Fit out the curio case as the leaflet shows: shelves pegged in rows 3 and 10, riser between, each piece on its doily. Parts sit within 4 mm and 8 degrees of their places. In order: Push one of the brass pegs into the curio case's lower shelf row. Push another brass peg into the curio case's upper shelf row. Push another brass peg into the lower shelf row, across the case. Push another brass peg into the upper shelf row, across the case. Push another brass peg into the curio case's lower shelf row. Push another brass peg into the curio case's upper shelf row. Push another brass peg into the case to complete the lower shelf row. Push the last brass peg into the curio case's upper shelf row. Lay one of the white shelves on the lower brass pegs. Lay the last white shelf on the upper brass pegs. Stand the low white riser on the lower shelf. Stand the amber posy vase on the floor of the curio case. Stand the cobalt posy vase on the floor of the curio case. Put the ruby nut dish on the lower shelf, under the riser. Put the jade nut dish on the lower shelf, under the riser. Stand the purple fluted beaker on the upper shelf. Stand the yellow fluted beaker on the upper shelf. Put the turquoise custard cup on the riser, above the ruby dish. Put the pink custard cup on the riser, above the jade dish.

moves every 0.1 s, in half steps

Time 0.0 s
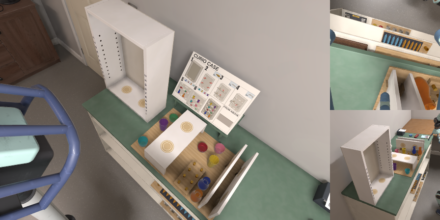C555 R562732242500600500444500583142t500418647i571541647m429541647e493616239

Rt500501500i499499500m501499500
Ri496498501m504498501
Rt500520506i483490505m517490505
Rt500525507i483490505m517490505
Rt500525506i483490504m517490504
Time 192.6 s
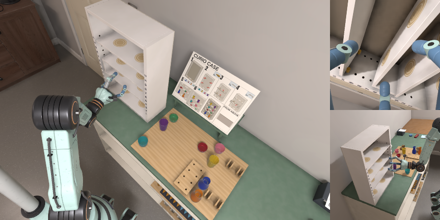C555 R446694425544493590498600509085t500450647i544525647m456525646e428623326

hold
hold
Rt500511500
Rt500514502
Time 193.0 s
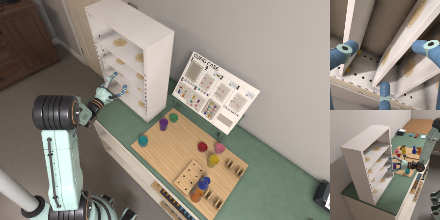C555 R446694425544492590498600509083t500452647i544525647m456525646e428623326

Rt500515502
Rt500524494
Rt500529488
Rt500527486
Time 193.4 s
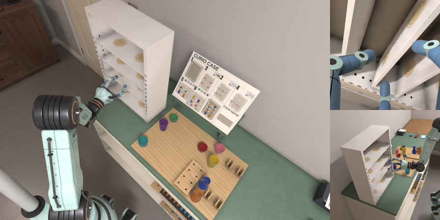C555 R446694425544492590498600509064t500482642i544525647m456525646e428623326

Rt500522487
Rt500518489
Rt500515490
Rt500514490
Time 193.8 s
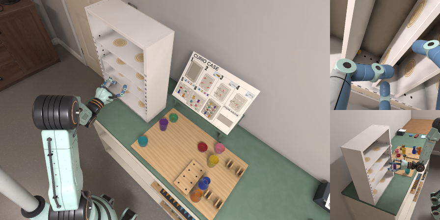C555 R446694425544492590498600509057t500508627i544525647m456525646e428623326

Rt500513489
Rt500513483
R503498496499502503500t500512484
R523494479491508513500t500507489
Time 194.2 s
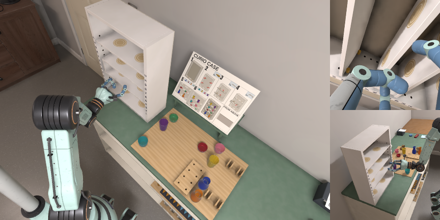C555 R446694425544493590498600509067t500523611i544525647m456525646e428623326

R545492457485516528500t500503492
R565492433483522542500
R576492421482526552500
R580496414484528557500
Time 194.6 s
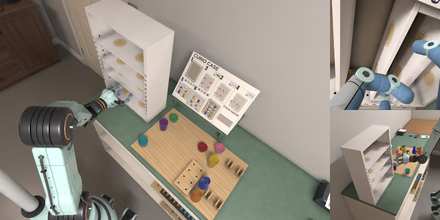C555 R460693411556518581469595500070t500528601i544525647m456525646e432614307

R580500414491530561500
R582504414498532562500t500500501
R582506414501534560500
R583508413508536559500t500500501
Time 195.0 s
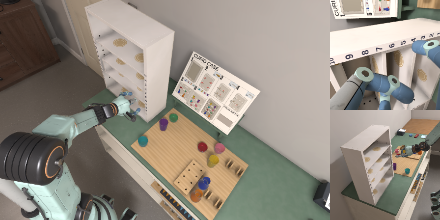C555 R477695392558547567431572509070t500528601i544525647m456525646e433609284

R583510413511536557500t500500501
R583514415516538553500
R583518415519540551500
R580524414519540546500
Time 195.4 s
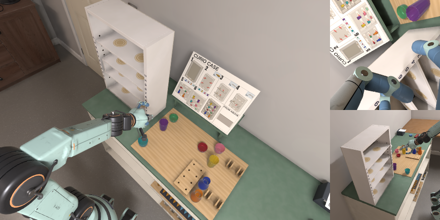C555 R493697375553561559415540535070t500528602i544525647m456525646e427608275

R578528411521542545500
R574532408521544545500
R572536407522544543500
R568542405524544542500
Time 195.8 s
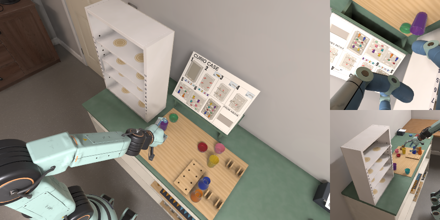C555 R512703353547570554426498567070t500528602i544525647m456525646e424608280

R564542405525546541500
R559542405527546540500
R554544403530544536500
R550548400533546535500
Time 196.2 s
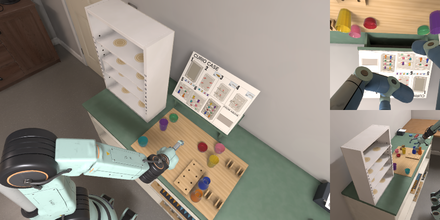C555 R525713332543572554458462583070t500528602i544525647m456525646e434609287

R546550400537546533500
R540550401538544530500
R534552400537546528500
R526558397538548526500
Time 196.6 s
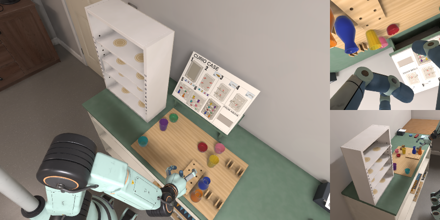C555 R534724310545566559500433575070t500528602i544525647m456525646e454612285

R520560398538546521500
R514560403537544519500
R510564414533540517500
R509568439525532510500
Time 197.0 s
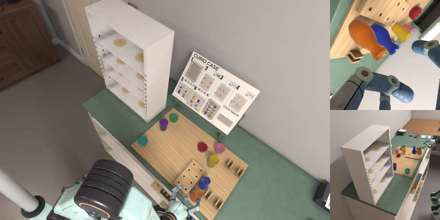C555 R538737289555557560532418548070t500528603i544525647m456525646e475621272

R511568465516522505500
R510560488506512504500
R508552503
R505530506
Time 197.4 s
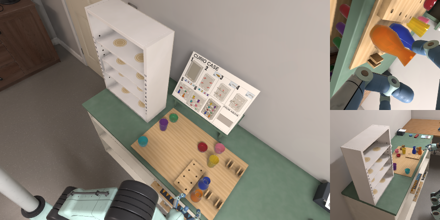C555 R540750285560554558539416538070t500528602i544525647m456525646e489631266

R502510504500500500500
hold
hold
R507510510
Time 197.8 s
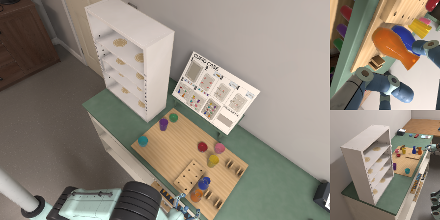C555 R540751285560554558539416538070t500528603i544525647m456525646e490632266

R518520522
R526528529
R529532530
R528536528
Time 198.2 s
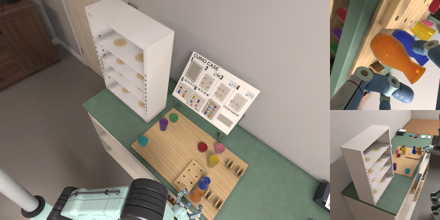C555 R545757291560554558539416538070t500528602i544525647m456525646e496638269

R527534527
R520526521
R514518513
hold
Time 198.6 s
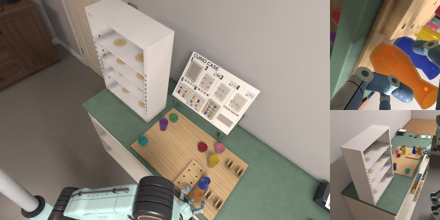C555 R550763296560554558539416538070t500528602i544525647m456525646e501643273

R501502502
hold
hold
Ri492495500m508495500
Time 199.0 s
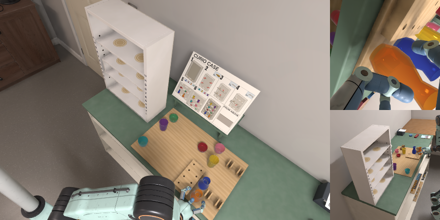C555 R550763296560554558539416538070t500528602i544525647m456525646e501643273

Ri488493500m512493500
Ri488493500m512493500
Ri492495500m508495500
Ri495497500m508496500
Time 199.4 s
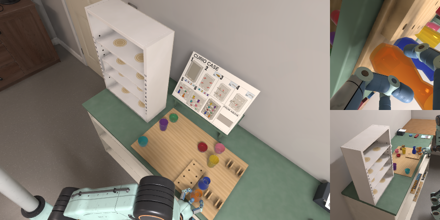C555 R550763296560554558539416538054t500528602i533519647m466519647e501643273

Ri492496499m512494499
Ri489495498m513494498
R500502500i486494497m515493496
Ri484494496m517493495
Ri483495496m517494495
Ri482495495m518495495
hold
R500500500
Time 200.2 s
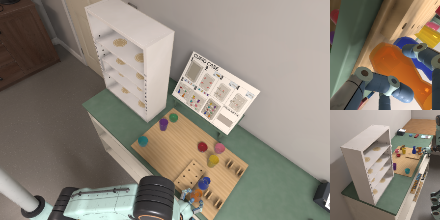C555 R550763296560554558539416538052t500528602i532517647m468517647e501643273

R500490500
R500478500
R498456501
R498442505
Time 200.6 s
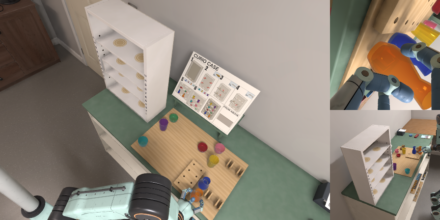C555 R550757296560555558539416538050t500528603i532515647m468515647e497639274

R491442522501498497500
R484452544
R474474572502498495500
R466496596503498492500
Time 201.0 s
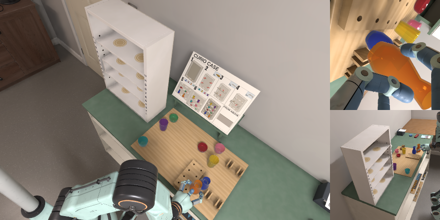C555 R547748305561553559537415538050t500528602i532515647m468515647e488631281

R460510610504498494500
R456514612504496494500
R452512614505496493500
R452510617505498493500
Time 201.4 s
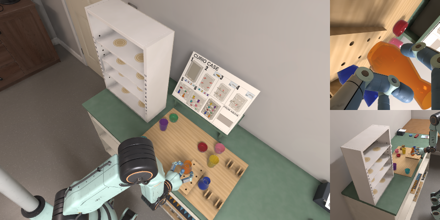C555 R537750330562548562532412536050t500528602i532515647m468515647e487634298

R450508618504498494500
R448504614503498496500
R444498610504498498500
R439494605504498500500
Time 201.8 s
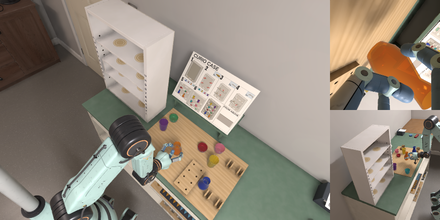C555 R526751355563545563529411535050t500528602i532515647m468515647e479636317

R432492600502498504500
R423490595500498504500
R413488585498498505500
R401490579497496508500
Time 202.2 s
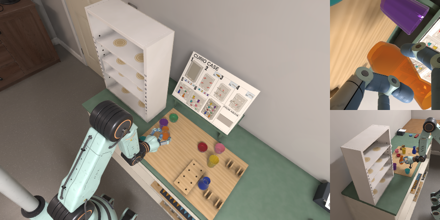C555 R509749376561547564531412535050t500528602i532515647m468515647e463633328

R397496570497496508500
R394500565496498506500
R392506562496498505500
R390510561496498505500
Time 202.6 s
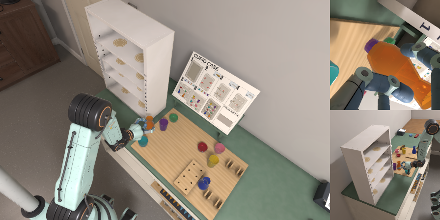C555 R486749390558551563534414538050t500528603i532515647m468515647e447632334

R390516561497498504500
R394520561497498504500
R401522562497498504500
R414522564499498503500
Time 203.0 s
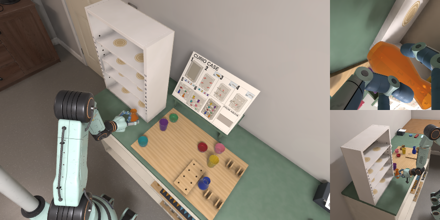C555 R465753402557554562536416540050t500528602i532515647m468515647e432636341

R446520570
R478518576499498503500
R513512579
R540506578
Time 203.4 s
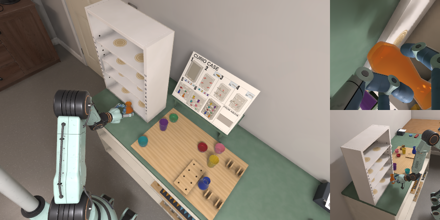C555 R456758420556555562537416541050t500528603i532515647m468515647e428643348

R557504572
R562502569
R559498562
R550498551
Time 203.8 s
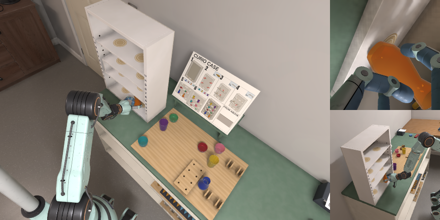C555 R468758436555555562537417541050t500528602i532515647m468515647e435649352

R541500537
R530500528
R516498514
hold
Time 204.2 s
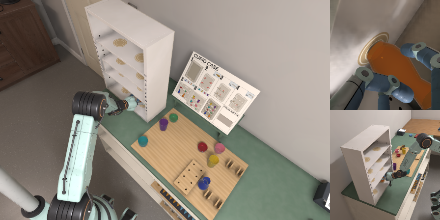C555 R474758442555555562537417541050t500528602i532515647m468515647e438652353

hold
R499500498502500499500
R500500500
R503500501
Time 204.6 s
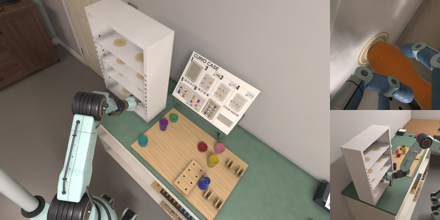C555 R474759442555555563537416541050t500528602i532515647m468515647e438652354

R507502501501500497500
R507506501503500496500
R505508502
R503506501
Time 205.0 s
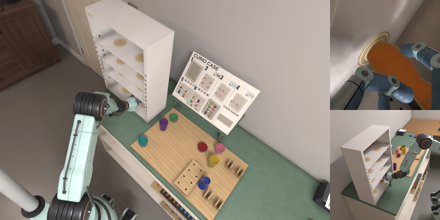C555 R475760442556553563535415540050t500528602i532515647m468515647e439654354

hold
hold
hold
Ri513508500m487508500
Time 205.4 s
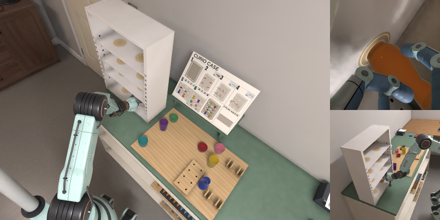C555 R475760442556553563535415540050t500528603i532515647m468515647e439654355

Ri515508501m485508501
Ri516509501m484509501
Ri510507499m491506499
Ri501503499m500502499
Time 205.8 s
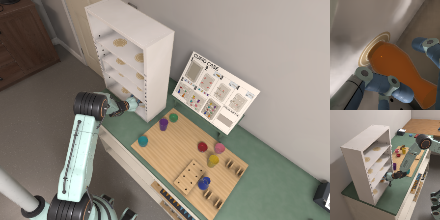C555 R475760442556553563535415540074t500528602i548524648m452525648e439654355

Ri497501499m503501499
Rm503500499
Ri497500500m502500499
hold
hold
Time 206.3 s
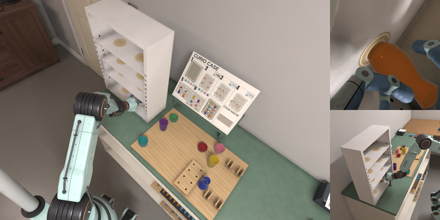C555 R475760442556553563535415540071t500528602i544526647m456525646e439654355

R488498486
R474496471
R457494455
R446494442
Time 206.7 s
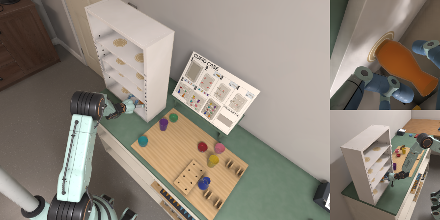C555 R470759436556553564535415540071t500528602i544526647m456525646e436651353

R447490431500504500500
R455488424500506500500
R479488419498512501500
R510488414496518502500
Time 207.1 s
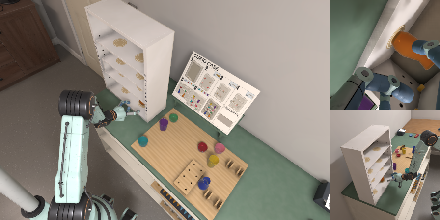C555 R461757420559553561537415538071t500528602i544526647m456525646e430643348

R545486412496526500500
R569484411494532501500
R578482411495534503500
R581482412496534502500
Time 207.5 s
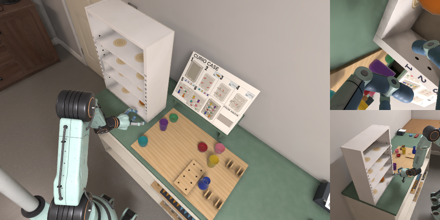C555 R472754402568555548544417533071t500528602i544526647m456525646e434636342

R581484412496534502500
R581484412496534502500
R583482411496534502500
R581482412497534504500
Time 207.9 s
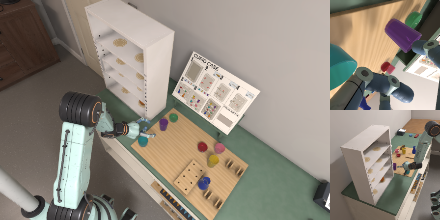C555 R492750380577558527554418522071t500528602i544526647m456525646e442631335

R581484412497534504500
R583484411497532504500
R581484412499532503500
R580484410499532503500
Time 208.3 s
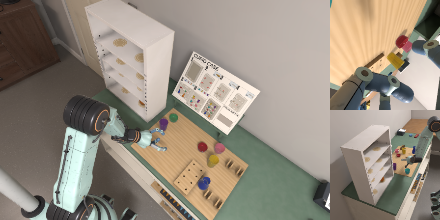C555 R510746360579561508560420509070t500528603i544526647m456525646e449627326

R583482411499534503500
R581482412501532502500
R581482412501532502500
R583482411502532504500
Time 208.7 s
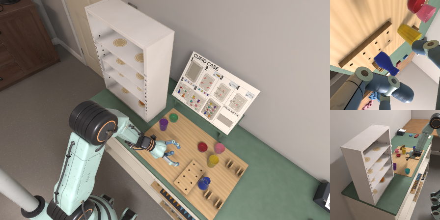C555 R527742340577562489562422494071t500528602i544526647m456525646e457624318

R577488418504528503500
R573496423503526501500
R561516440500520500500
R548534458500514500500
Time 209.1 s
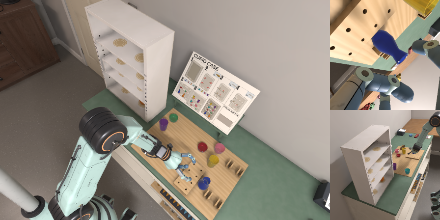C555 R543742323573564476561423480070t500528603i544526647m456525646e465625314

R533546477500508500500
R519546488
R509528495
R502510499
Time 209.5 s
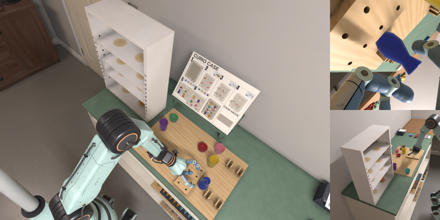C555 R548751320572564474561423478071t500528602i544526647m456525646e472631317

hold
hold
R511510495
R525522487
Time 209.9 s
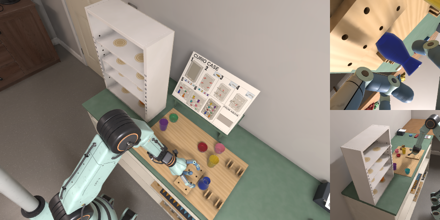C555 R548752319572564474560423478071t500528602i544526647m456525646e473632317

R534532483
R538534483
R537534485
R534532487
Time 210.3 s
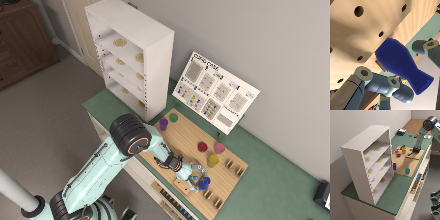C555 R556758316572564474561423478071t500528602i544526647m456525646e481638318

R526526489
R519518493
R510508497
hold
